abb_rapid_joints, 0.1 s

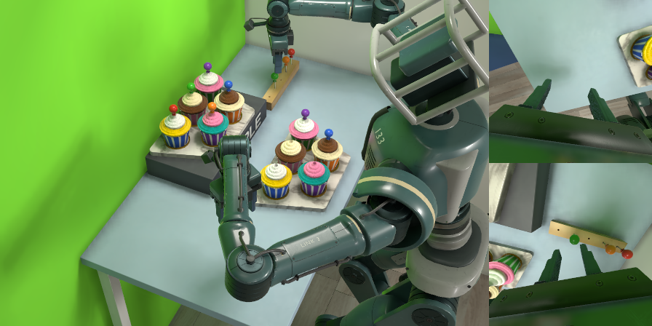R joints 91 53 -91 71 91 -90 -11, 545 -387 132, 0 1 -100, 49 -87 -1, 37. L joints 93 55 -86 119 94 -95 33, 393 215 166, 0 1 -100, -51 -86 0, 71. Torso joints 363. Base. Camera -69 1121 1381, 30 -63 -72, -91 -42 -2
T_ROB_R: MoveAbsJ [90.9,52.6,-91.0,70.6,91.1,-89.9,-11.2], vmax, fine, tool0;
T_ROB_R: g_MoveTo 37.0;
T_ROB_L: MoveAbsJ [92.9,55.4,-86.2,118.7,94.3,-94.9,32.9], vmax, fine, tool0;
T_ROB_L: g_MoveTo 71.1;
Set_torso [363.0];
Set_base [0.0,0.0,0.0];

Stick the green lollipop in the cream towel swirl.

T_ROB_R: MoveAbsJ [89.7,50.8,-91.1,66.4,90.5,-88.6,-13.6], vmax, fine, tool0;
Set_base [-0.2,-0.2,0.0];
